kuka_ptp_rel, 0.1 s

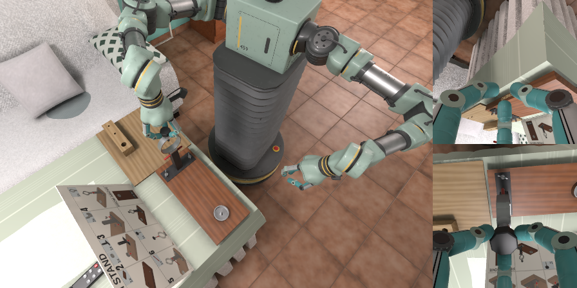R joints 108 8 -97 64 -110 115 152, 570 -21 1061, -1 1 -100, 70 72 0, 27, tips 0 -23 145, 18 11 144, -18 10 145. L joints 57 85 -62 115 -96 80 62, 386 360 912, 12 -46 -88, 54 78 -33, 16, tips 0 16 147, 14 -8 146, -14 -8 146. Torso joints 338. Base. Camera 776 347 1656, -39 -31 -87, -61 79 -1

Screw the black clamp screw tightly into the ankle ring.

R: PTP_REL {A1 0.40, A2 -0.10, A3 -0.85, A4 -0.09, A5 1.13, A6 -0.68, A7 -12.20}
R: GRIP(29.8)
R: SET_thumb({thumb_x 0.0, thumb_y -1.5, thumb_z 0.1})
R: SET_index({index_x 1.2, index_y 1.3, index_z 0.2})
R: SET_middle({middle_x -0.5, middle_y 1.0, middle_z 0.2})
L: GRIP(16.2)
